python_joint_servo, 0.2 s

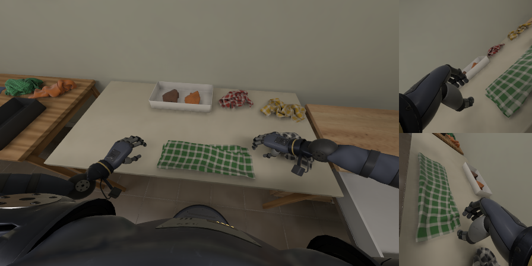R joints 84 74 -117 119 80 -16 -12, 436 -226 923, 11 13 -98, 58 80 17, 39, tips 14 20 124, 21 74 125, 4 75 125, -13 75 122, -27 77 109. L joints 21 96 -86 136 -74 -46 136, 352 299 952, 54 -18 -82, -78 25 -57, 40, tips 15 -20 124, 21 -74 125, 4 -75 125, -13 -75 122, -28 -77 109. Torso joints 765. Base. Head 8 55. Camera 121 10 1466, 57 8 -82, 14 -99 0
right.servo_j([1.465, 1.298, -2.041, 2.076, 1.401, -0.278, -0.214])
right.gripper.move(0.039)
right.move_thumb(0.014, 0.020, 0.124)
right.move_index(0.021, 0.074, 0.125)
right.move_middle(0.004, 0.075, 0.125)
right.move_ring(-0.013, 0.075, 0.122)
right.move_little(-0.027, 0.077, 0.109)
left.servo_j([0.361, 1.681, -1.502, 2.369, -1.296, -0.807, 2.365])
left.gripper.move(0.040)
left.move_thumb(0.015, -0.020, 0.124)
left.move_index(0.021, -0.074, 0.125)
left.move_middle(0.004, -0.075, 0.125)
left.move_ring(-0.013, -0.075, 0.122)
left.move_little(-0.028, -0.077, 0.109)
torso.move(0.765)
base.move(0.000, 0.000, 0.000)
head.move(0.139, 0.960)

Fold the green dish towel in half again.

right.servo_j([1.506, 1.189, -2.065, 1.969, 1.759, -0.342, -0.600])
right.move_thumb(0.015, 0.020, 0.124)
right.move_middle(0.004, 0.074, 0.125)
right.move_little(-0.027, 0.076, 0.109)
left.servo_j([0.361, 1.683, -1.503, 2.370, -1.296, -0.807, 2.366])
left.move_thumb(0.015, -0.019, 0.124)
left.move_index(0.021, -0.073, 0.125)
left.move_middle(0.004, -0.074, 0.125)
left.move_little(-0.028, -0.076, 0.109)
